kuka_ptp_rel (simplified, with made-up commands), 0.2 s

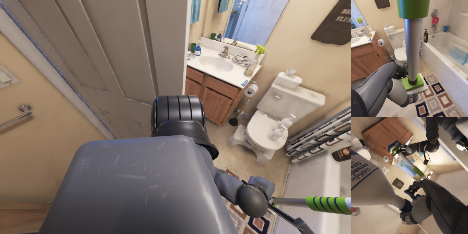R joints -21 53 3 130 -54 26 16, 450 -192 1134, 95 31 0, -31 95 0, 57, tips 16 11 124, 24 83 125, 8 83 125, -10 43 56, -22 42 51. L joints -3 12 -42 130 -30 -93 89, 411 79 958, 32 -32 -89, -71 -70 0, 48, tips 15 -15 124, 21 -78 125, 3 -77 125, -13 -77 121, -28 -89 109. Torso joints 815. Base. Head 86 52. Camera 57 75 1519, 4 62 -79, 100 -7 0

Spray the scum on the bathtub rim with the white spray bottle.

R: PTP_REL {A1 0.20, A2 0.04, A3 -0.18, A4 -0.10, A5 -0.03, A6 -0.03, A7 0.05}
R: GRIP(42.2)
L: PTP_REL {A1 0.06, A2 -0.01, A3 0.07, A4 -0.09, A5 0.10, A6 0.03, A7 -0.02}
L: GRIP(33.7)
SET_base({forward 0.2, left 0.0, turn_left 5.47})
